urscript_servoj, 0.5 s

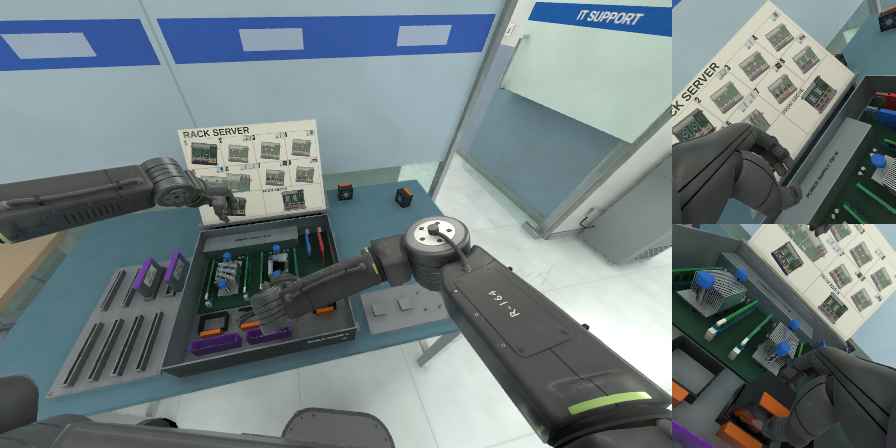R joints 77 -8 -112 96 36 -81 106, 390 162 72, 3 -2 -100, 98 22 3, 31, tips 12 16 105, 21 59 105, 8 60 105, -8 28 56, -17 33 47. L joints 113 69 -123 108 65 -49 50, 544 330 216, 0 0 -100, -100 0 0, 18, tips 13 -24 104, 20 -54 105, 6 -55 105, -8 -34 56, -18 -33 50. Torso joints 769. Base. Camera 133 9 634, 69 5 -72, 8 -100 0
servoj([1.3424, -0.1482, -1.9579, 1.6840, 0.6198, -1.4197, 1.8542]) # right
rq_move(156) # right
set_thumb([0.012, 0.016, 0.105]) # right
set_index([0.021, 0.059, 0.105]) # right
set_middle([0.008, 0.060, 0.105]) # right
set_ring([-0.008, 0.028, 0.056]) # right
set_little([-0.017, 0.033, 0.047]) # right
servoj([1.9655, 1.1994, -2.1463, 1.8877, 1.1425, -0.8507, 0.8799]) # left
rq_move(200) # left
set_thumb([0.013, -0.024, 0.104]) # left
set_index([0.020, -0.054, 0.105]) # left
set_middle([0.006, -0.055, 0.105]) # left
set_ring([-0.008, -0.034, 0.056]) # left
set_little([-0.018, -0.033, 0.050]) # left
set_torso([0.769])
set_base([0.000, 0.000, 0.0000])

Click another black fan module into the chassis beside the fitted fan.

servoj([1.2886, -0.1456, -1.9602, 1.6469, 0.5732, -1.4101, 1.8346]) # right
rq_move(203) # right
set_thumb([0.017, 0.058, 0.085]) # right
set_index([0.017, 0.037, 0.097]) # right
set_middle([0.005, 0.038, 0.096]) # right
set_little([-0.017, 0.033, 0.048]) # right
servoj([1.9629, 1.1964, -2.1469, 1.8830, 1.1437, -0.8475, 0.8790]) # left
rq_move(199) # left
set_thumb([0.013, -0.025, 0.104]) # left
set_index([0.020, -0.055, 0.106]) # left
set_ring([-0.009, -0.033, 0.056]) # left
set_base([0.000, 0.000, -0.0001])
